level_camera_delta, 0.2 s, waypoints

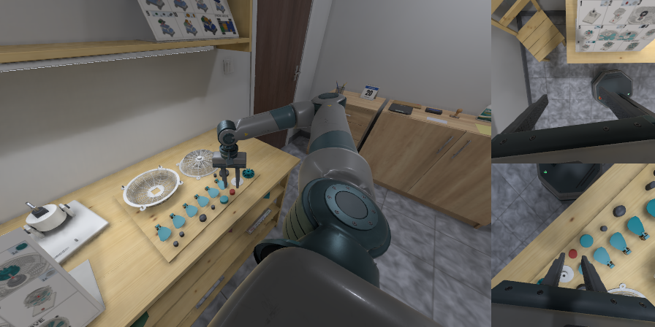R -61 539 495, 0 100 0, -100 0 3, 41. L -569 221 -340, 0 100 0, 56 0 83, 128. Base. Head -56 40. Camera 607, 0 64 77, 100 0 0

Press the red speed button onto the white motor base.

R500506499 L500500500500500500500 B500500500
